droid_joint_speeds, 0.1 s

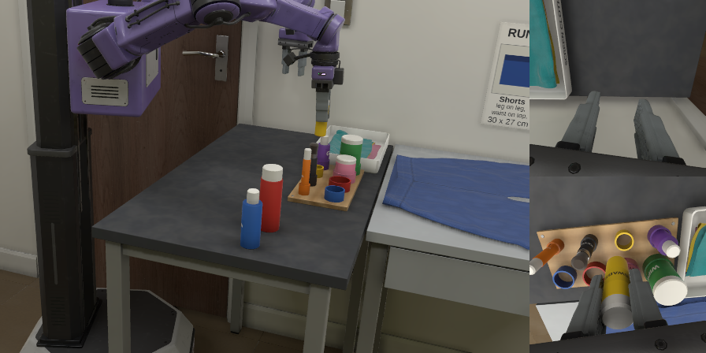R joints 124 27 55 86 -36 -89 85, 565 -144 175, 6 -2 -100, 23 97 0, 27. L joints 154 17 13 97 -3 -73 99, 517 245 212, 0 0 -100, -88 47 0, 40. Torso joints 697. Base. Camera 367 -1539 517, 5 94 -34, 100 -2 7

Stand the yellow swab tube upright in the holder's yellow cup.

[-0.21, -0.01, -0.13, 0.11, -0.33, 0.44, -0.06, 0.74, 0.00, 0.00, 0.00, 0.00, 0.00, 0.00, 0.00, 0.57, 0.000, 0.000, 0.000, 0.00]
